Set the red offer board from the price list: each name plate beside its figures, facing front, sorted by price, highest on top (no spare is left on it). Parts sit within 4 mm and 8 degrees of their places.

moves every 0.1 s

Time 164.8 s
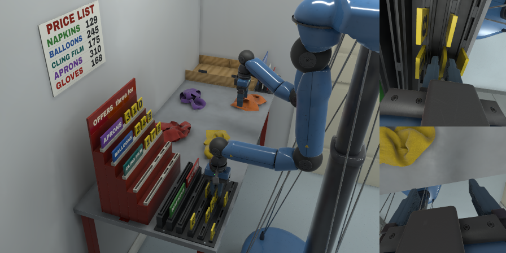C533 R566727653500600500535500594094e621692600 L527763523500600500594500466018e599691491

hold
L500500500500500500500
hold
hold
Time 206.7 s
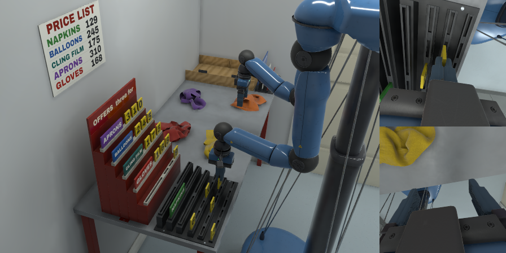C533 R566727653500600500535500594094e621692600 L530753538499600500594500466005e594691490

L472459510
L464464513
L459469515
L455474516
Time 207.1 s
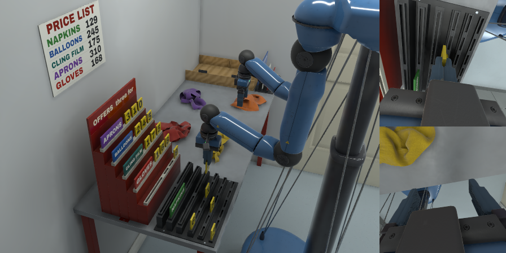C533 R566727653500600500535500594094e621692600 L515737543500600500594500466005e581692500

L453478516
L452485516
L451492517
L453501516
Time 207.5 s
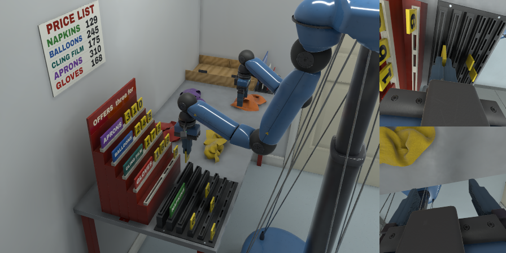C533 R566727653500600500535500594094e621692600 L494730551500600499594500466005e561687511

L458512515
L469518511
L483516505
L493511502
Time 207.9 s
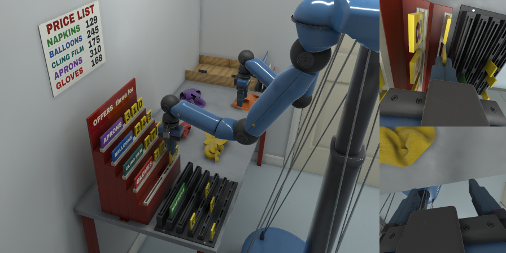C533 R565727653500600500535500594094e621692600 L480735555500600499594499466005e550682517

hold
hold
hold
hold
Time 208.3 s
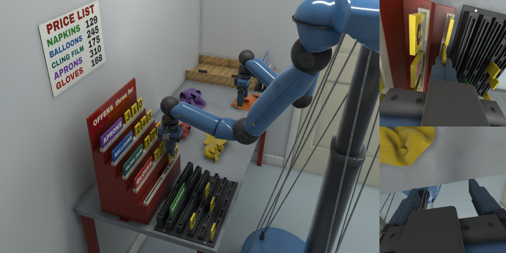C533 R566727653500600500535500594094e621692600 L479737556500600500594500466005e549682517

L500502500
L501504499
L501505499
L501505500
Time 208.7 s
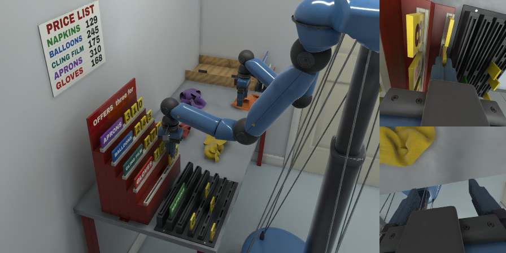C533 R566727653500600500535500594094e621692600 L479739555500600500594500466005e550682517

L501505500
L501505500
L500506500
L500506500
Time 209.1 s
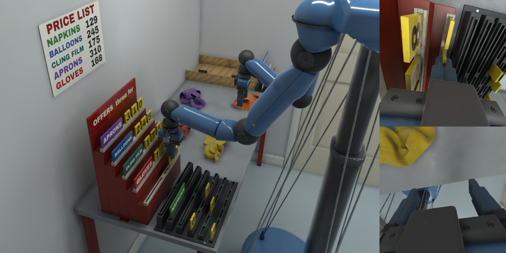C533 R566727653500600500535500594094e621692600 L480741556500600500594500466005e550682517

L500504499
hold
L501500500
hold
hold
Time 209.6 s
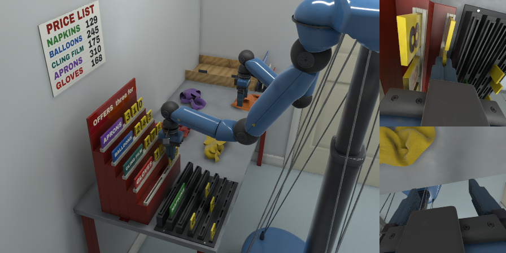C533 R566727653500600500535500594094e621692600 L479743555499600500594500466005e550682517

L501500500500500499513
hold
hold
L501500500500500500500
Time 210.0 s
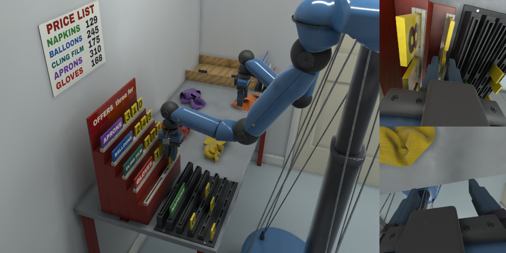C533 R566727653500600500535500594094e621692600 L480743555500600500594500466018e550682517

hold
hold
L499498500
L499494500
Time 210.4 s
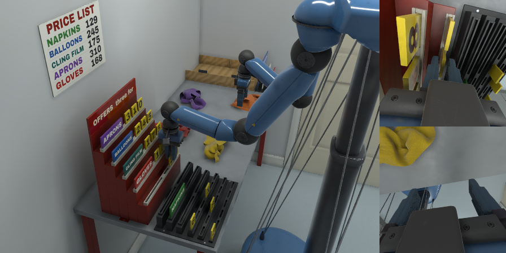C533 R566727653500600500535500594094e621692600 L480742555500600500594500466018e550682517

L500487500
L502477499
L505471497
L510474492
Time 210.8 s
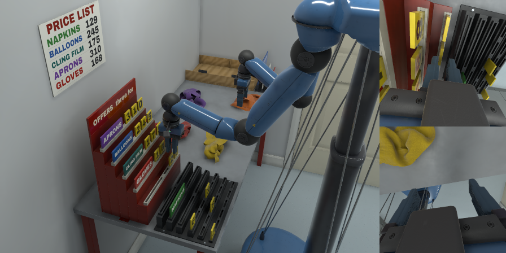C533 R566727653500600500535500594094e621692600 L481732555500600500594500466018e550682516

L517482487
L525495481
L531507477
L533516475
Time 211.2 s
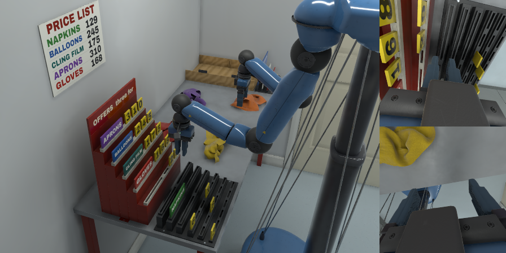C533 R566727653500600500535500594094e621692600 L493731546500600500594500466018e560687510

L532520475
L531523476
L530526477
L529527478
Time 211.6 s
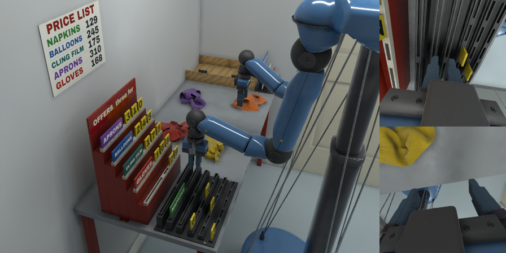C533 R566727653500600500535500594094e621692600 L506742535500600500594500466018e576691502

L528527479
L525524481
L520521484
L514515489
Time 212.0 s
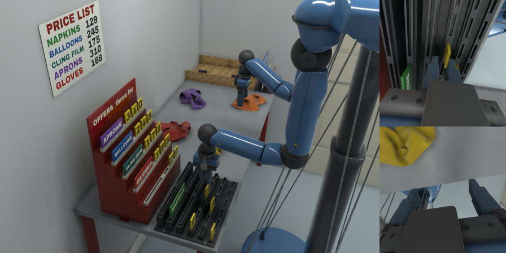C533 R566727653500600500535500594094e621692600 L515751528500600500594500466018e588692496

L508508494
L503503498
hold
hold
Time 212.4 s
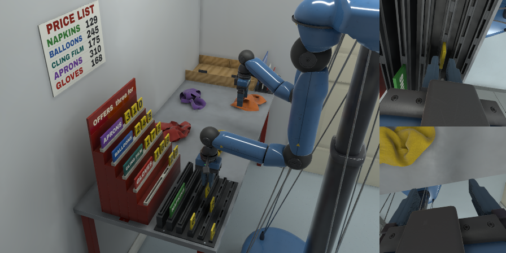C533 R566727653500600500535500594094e621692600 L518754527500600500594500466018e591692495

L500511500
L500521500
L500516500
L500507500
